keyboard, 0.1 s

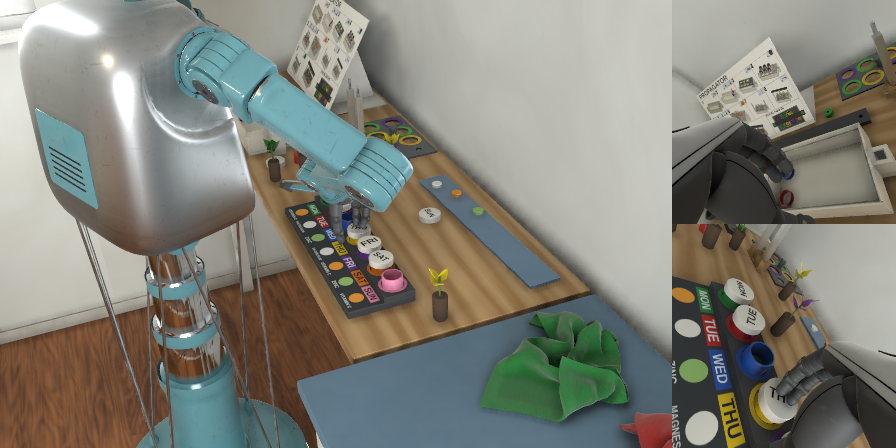R -43 914 1476, 0 100 1, 55 -1 84, 52, tips 15 13 124, 21 80 125, 4 80 125. L -353 739 2036, 0 100 0, -66 0 -75, 47, tips 15 -16 125, 21 -78 126, 4 -78 126. Base. Camera 983, -4 52 85, 100 8 0

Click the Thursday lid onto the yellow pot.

R> f4 L> x1
